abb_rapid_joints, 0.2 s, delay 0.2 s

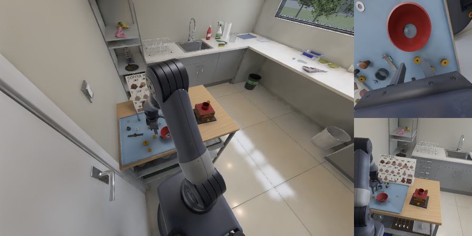R joints -11 43 93 -1 45 114, 488 85 85, 0 -1 -100, -98 20 0, 42. Torso joints 546. Base. Camera 13 125 747, 60 -24 -76, -38 -93 0
MoveAbsJ [-11.4,42.5,93.2,-0.6,44.6,113.6], vmax, fine, tool0;
g_MoveTo 42.4;
Set_torso [545.9];
Set_base [0.0,0.0,0.0];

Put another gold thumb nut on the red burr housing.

MoveAbsJ [-14.6,44.8,93.1,-0.4,42.6,112.4], vmax, fine, tool0;
Set_base [0.0,0.1,0.0];
